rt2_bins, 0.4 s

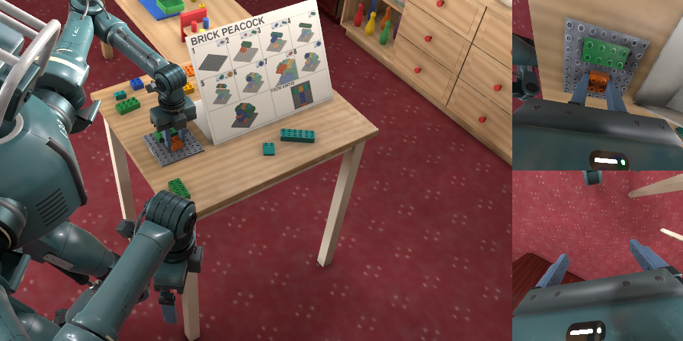R 382 -167 213, 0 0 -100, 0 100 0, 110. L 257 378 30, 0 1 -100, 79 62 0, 31. Base. Camera 523 -663 1077, -3 68 -74, 99 10 6

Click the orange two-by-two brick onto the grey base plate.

0 128 128 128 128 128 128 0 127 128 119 128 128 128 255 128 128 128
